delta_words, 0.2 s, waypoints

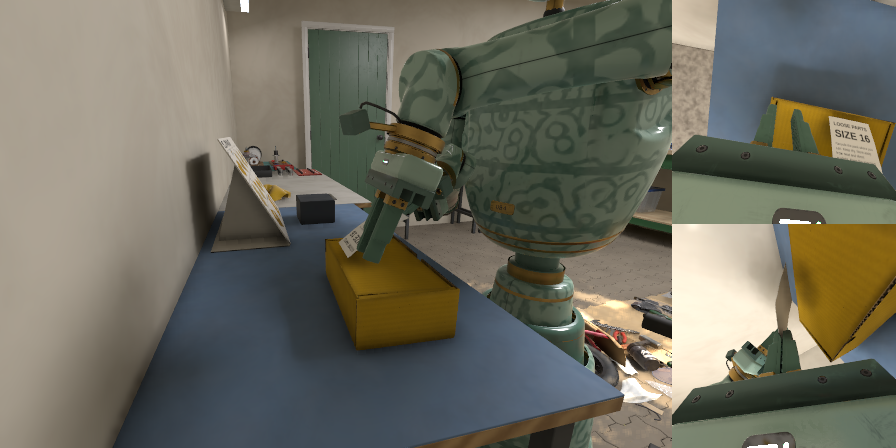R 101 129 536, -65 28 -70, 33 94 6, 0. L 43 143 399, -36 93 -7, -18 0 98, 22. Base. Camera 278, 0 27 96, 100 1 0

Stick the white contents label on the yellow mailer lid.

R down 3 away 1 tipaway 0 close 1 L left 1 down 1 away 5 B500500500
